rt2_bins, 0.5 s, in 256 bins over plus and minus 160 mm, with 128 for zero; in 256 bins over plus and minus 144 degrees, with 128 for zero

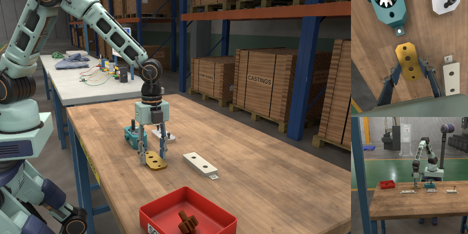R 474 -184 23, -1 -1 -100, 97 26 -1, 57. Base. Camera 373 -1008 431, 20 93 -31, 98 -21 0

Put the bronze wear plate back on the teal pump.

0 126 135 179 128 128 128 168 128 128 128
